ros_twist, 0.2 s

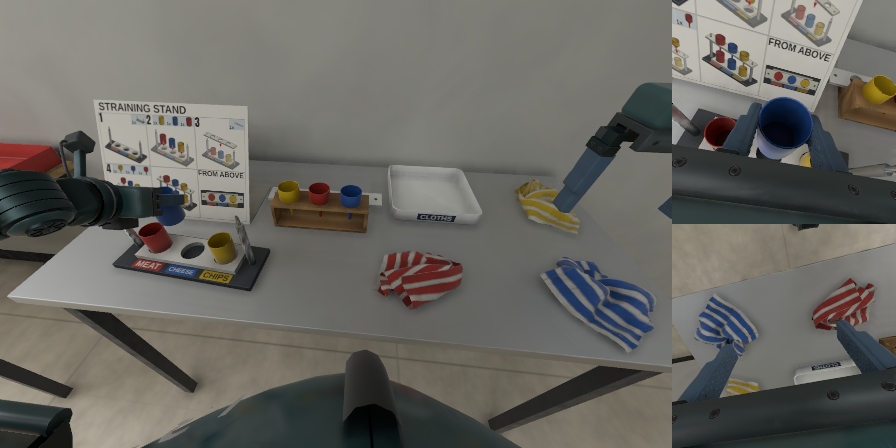R 375 -300 295, 0 0 -100, 0 100 0, 110. L 474 384 175, 81 1 -58, 2 -100 0, 49. Base. Head 6 43. Camera 112 8 478, 73 7 -68, 10 -100 0

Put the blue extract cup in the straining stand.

right_twist: {linear: {x: 0.000, y: 0.000, z: 0.000}, angular: {x: 0.00, y: 0.00, z: 0.00}}
right_gripper: {position: 0.110}
left_twist: {linear: {x: 0.002, y: 0.001, z: -0.110}, angular: {x: 0.00, y: 0.00, z: -0.04}}
left_gripper: {position: 0.046}
cmd_vel: {linear: {x: 0.000, y: 0.000}, angular: {z: 0.00}}
head: {pan: 0.00, tilt: 0.00}
